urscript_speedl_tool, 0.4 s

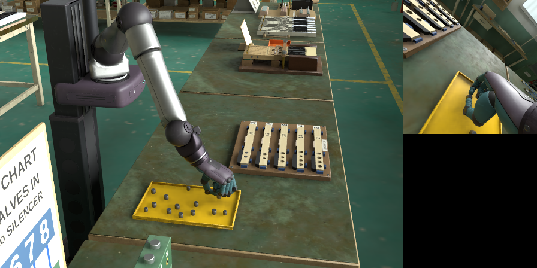R 50 785 1242, 0 100 0, 98 0 -19, 2, tips 18 33 107, 19 58 108, 6 43 68, -10 40 60, -21 40 55. Base. Camera 1621, 0 42 91, 100 0 0

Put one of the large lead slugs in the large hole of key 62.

speedl(in_tool([0.177, 0.073, -0.066, 0.00, 0.00, 0.00]), a=5)
rq_move(255)
set_thumb([0.000, -0.003, 0.000])
set_index([0.000, 0.000, 0.000])
set_middle([0.000, 0.003, -0.002])
set_ring([0.000, 0.003, 0.000])
set_little([-0.001, 0.002, -0.003])
set_base([0.000, 0.000, 0.000])
